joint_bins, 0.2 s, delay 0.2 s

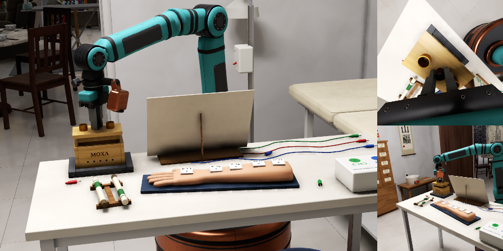R joints 33 -1 101 0 80 -110, 554 -319 151, -1 1 -100, -97 22 1, 21. Camera 2256 375 698, -93 -21 -30, -21 98 -3

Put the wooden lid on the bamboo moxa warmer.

128 128 131 129 124 128 0
